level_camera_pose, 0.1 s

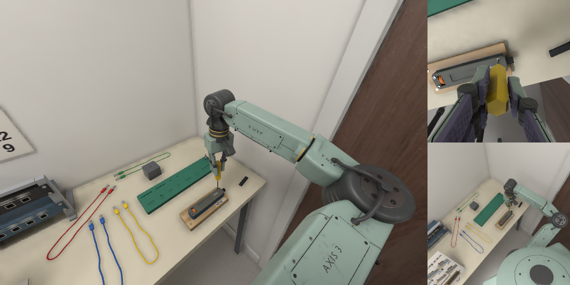R 16 406 427, 0 100 0, 90 0 43, 20. Base. Camera 567, 0 57 82, 100 0 0
R504601357500600500590500543020 B500500500

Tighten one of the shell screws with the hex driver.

R504602357500600500593500536000
